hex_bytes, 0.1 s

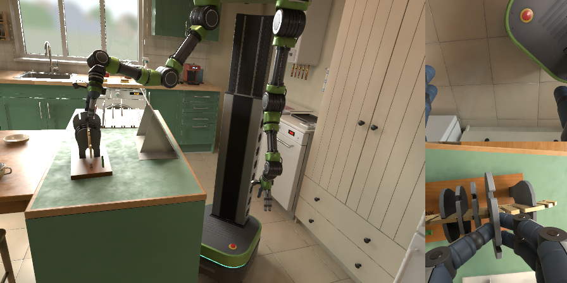R -512 343 1154, -26 97 5, -41 -15 90, 0, tips 0 -9 145, 12 8 146, -12 8 147. L 358 798 1286, 1 100 -9, -14 10 99, 126, tips 0 75 145, 12 -74 147, -12 -74 147. Base. Camera 1427, 3 34 94, 100 -9 0

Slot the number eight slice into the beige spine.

7EF7FB84C800800800FFF800800800800800800800800800800800800800800800000800800800800800800800800800800800800
